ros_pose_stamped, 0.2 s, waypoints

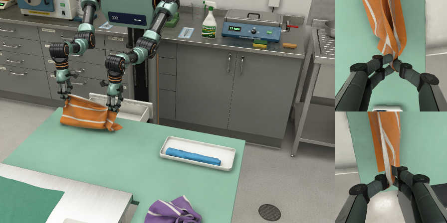R 671 -112 989, 15 10 -98, 99 -1 15, 0, tips 0 -4 145, 12 1 146, -12 3 148. L 668 139 964, 9 -3 -100, -97 23 -10, 0, tips 0 12 145, 12 -4 146, -12 -1 147. Base. Camera 1964 764 1884, -81 -23 -55, -28 96 1
right_pose: {position: {x: 0.6707, y: -0.1121, z: 0.9892}, orientation: {x: 0.704, y: 0.705, z: 0.089, w: 0.021}}
right_gripper: {position: 0.0000}
right_thumb: {thumb_x: 0.0000, thumb_y: -0.0038, thumb_z: 0.1446}
right_index: {index_x: 0.0115, index_y: 0.0010, index_z: 0.1462}
right_middle: {middle_x: -0.0115, middle_y: 0.0034, middle_z: 0.1479}
left_pose: {position: {x: 0.6678, y: 0.1385, z: 0.9638}, orientation: {x: -0.619, y: 0.784, z: -0.042, w: 0.026}}
left_gripper: {position: 0.0000}
left_thumb: {thumb_x: 0.0000, thumb_y: 0.0120, thumb_z: 0.1453}
left_index: {index_x: 0.0115, index_y: -0.0042, index_z: 0.1463}
left_middle: {middle_x: -0.0115, middle_y: -0.0011, middle_z: 0.1467}
base: {forward: 0.0000, left: 0.0000, turn_left: 0.000}

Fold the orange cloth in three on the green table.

right_pose: {position: {x: 0.6733, y: -0.1118, z: 1.0166}, orientation: {x: 0.703, y: 0.705, z: 0.092, w: 0.021}}
right_thumb: {thumb_x: 0.0000, thumb_y: 0.0205, thumb_z: 0.1294}
right_index: {index_x: 0.0115, index_y: -0.0174, index_z: 0.1349}
right_middle: {middle_x: -0.0115, middle_y: -0.0193, middle_z: 0.1350}
left_pose: {position: {x: 0.6711, y: 0.1390, z: 0.9876}, orientation: {x: -0.607, y: 0.794, z: -0.032, w: 0.024}}
left_thumb: {thumb_x: 0.0000, thumb_y: -0.0139, thumb_z: 0.1308}
left_index: {index_x: 0.0115, index_y: 0.0152, index_z: 0.1356}
left_middle: {middle_x: -0.0115, middle_y: 0.0189, middle_z: 0.1348}
base: {forward: -0.0010, left: -0.0001, turn_left: 0.000}
